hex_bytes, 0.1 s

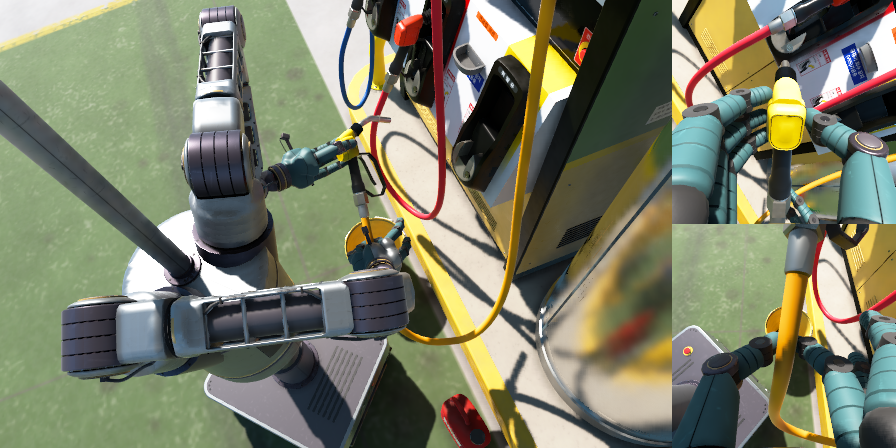R -119 1427 687, -17 70 70, 96 -5 29, 0, tips 0 -14 231, 37 124 232, 0 7 234, -37 124 232. L -177 1246 957, 76 32 57, 54 -80 -27, 48, tips 0 41 231, 37 -29 234, 0 -35 234, -37 -30 235. Camera 2184, -14 87 47, 99 16 0

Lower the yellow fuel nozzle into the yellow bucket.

7A07FA856800800800FFF8008008008008008008008008008008008007BC79B82C800800800D5B800800800800800800800800800800800800
